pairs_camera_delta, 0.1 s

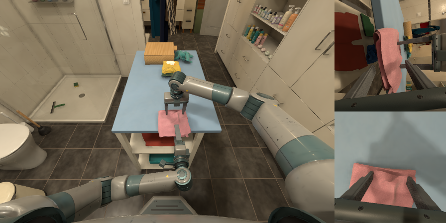R 48 5 804, 0 55 83, 100 -5 3, 92. L 52 120 726, -5 -59 81, -1 -81 -59, 83. Base. Head 0 50. Camera 638, 0 -64 -77

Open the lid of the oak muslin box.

R: position x=+0 y=+2 z=+1 rotation rx=-0.2 ry=-0.2 rz=+0.3 | L: position x=-1 y=-3 z=-6 rotation rx=+0.1 ry=+0.0 rz=+0.0 grip=-4 | base forward=+0 left=+0 turn_left=+0.0 | head pan=-0.1 tilt=+0.0
